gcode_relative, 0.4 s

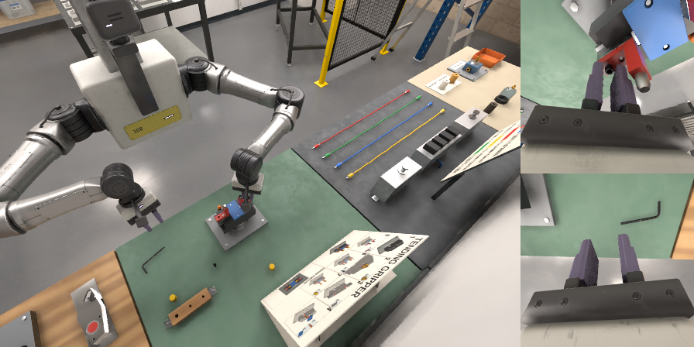R 441 -168 180, 32 5 -94, 16 -99 0, 28. L 509 139 131, 0 0 -100, -75 -66 0, 13. Base. Camera 893 -89 868, -47 34 -81, 59 81 0

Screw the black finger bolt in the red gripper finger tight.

T2 G91 G1 X-3.6 Y-7.1 Z0.0 A0.0 B0.0 C40.0 S0.4
